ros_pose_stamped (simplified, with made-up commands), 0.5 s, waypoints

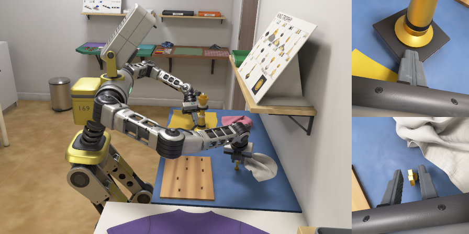R 575 -161 46, 15 47 -87, 95 -31 0, 26. L 427 186 51, 23 -74 -63, -96 -29 -1, 0. Base. Camera 284 -1310 751, 2 91 -41, 100 -1 2
right_pose: {position: {x: 0.5753, y: -0.1609, z: 0.0463}, orientation: {x: -0.782, y: -0.568, z: -0.207, w: 0.153}}
right_gripper: {position: 0.0263}
left_pose: {position: {x: 0.4270, y: 0.1864, z: 0.0513}, orientation: {x: 0.726, y: -0.537, z: 0.347, w: 0.252}}
left_gripper: {position: 0.0000}
base: {forward: 0.0000, left: 0.0000, turn_left: 0.000}

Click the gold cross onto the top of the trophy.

right_pose: {position: {x: 0.5757, y: -0.1608, z: 0.0321}, orientation: {x: -0.782, y: -0.568, z: -0.207, w: 0.152}}
left_pose: {position: {x: 0.4253, y: 0.1868, z: 0.0434}, orientation: {x: 0.729, y: -0.539, z: 0.339, w: 0.252}}
left_gripper: {position: 0.0043}
